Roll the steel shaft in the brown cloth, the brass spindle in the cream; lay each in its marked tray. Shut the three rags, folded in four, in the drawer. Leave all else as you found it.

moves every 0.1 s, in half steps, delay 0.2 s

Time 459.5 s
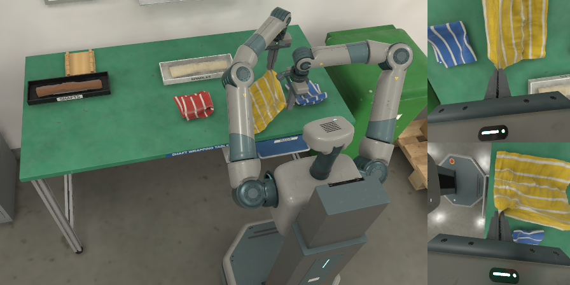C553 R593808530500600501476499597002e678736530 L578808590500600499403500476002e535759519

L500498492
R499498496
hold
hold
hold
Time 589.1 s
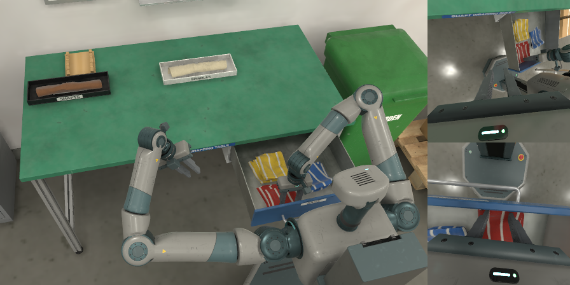C553 R596866445503599486402501482053e654763500 L497806443548587512586450512028e456800370

R517424534506496502500
R526422547510494503505
R531420559512494503500
R533418566513494504504e580462484
R534420570514492502500
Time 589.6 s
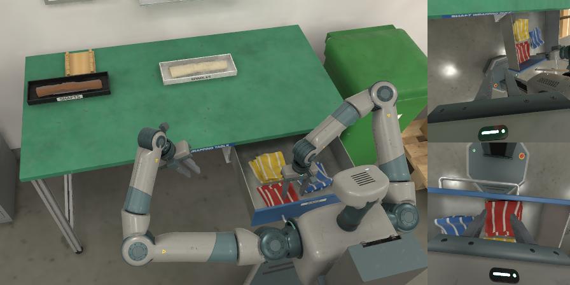C553 R599851453502600491402500481065e667754498 L497806443548587512586450512028e456800370

R535422573514492502506
R538430578512494501500
R540436583510496503507
R543446588e580506498
R544452590502500501506e575510499
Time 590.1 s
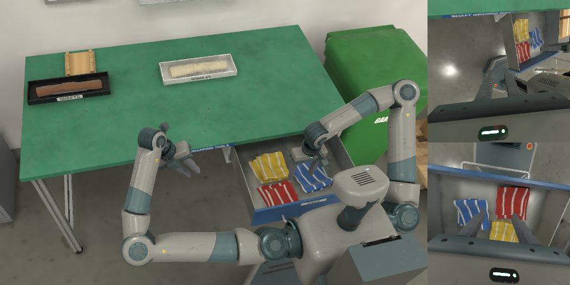C553 R604837466500600498403500476082e680749496 L497806443548587512586450512028e456800370

R542456591
R539460587
R532468570
R525476551
R516486530
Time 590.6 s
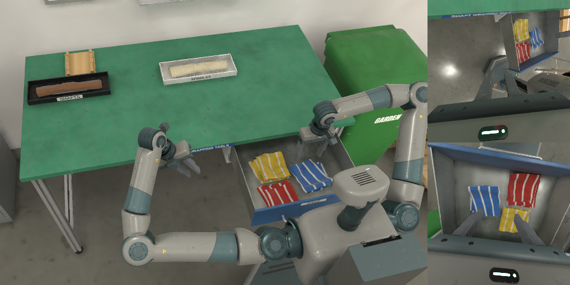C553 R612828483500600499403499476088e695752496 L497806443548587512586450512028e456800370

R510492515502500499503
hold
hold
hold
hold
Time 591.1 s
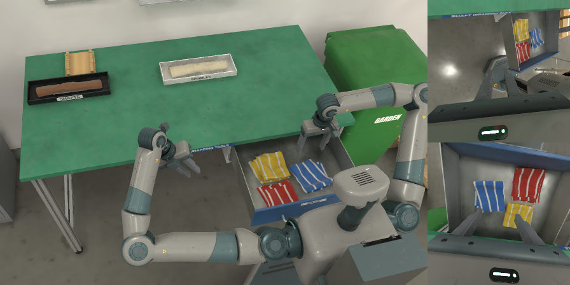C553 R615826488500600500403500476091e699753496 L497806443548587512586450512028e456800370

hold
R506496500 L513500498
R514492502499500502506 L526504497499500504496
R529486507 L549512496498498508500
R544478513500500500507e543500490 L572518496495498511494
R558472517e555500485 L595524495494498515500
R567466520500500500507e562502481 L610528493493498517495
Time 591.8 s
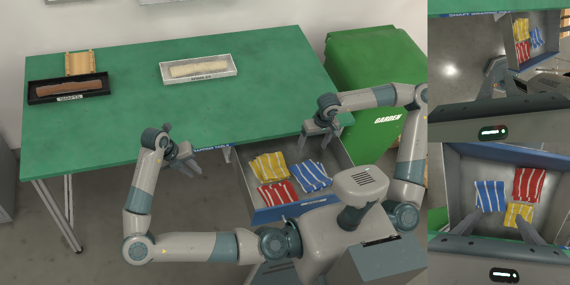C553 R616825489500600500403500476097e701753495 L499806443547587511587452513024e456800370

R573464521e569506478 L621532494492498519500
R575464522500500500507 L625532493492498519495
R577464523 L628534492492498519500
R577464523500500500506 L628534492491498518500
R575464522 L626534491491498518500e523430600
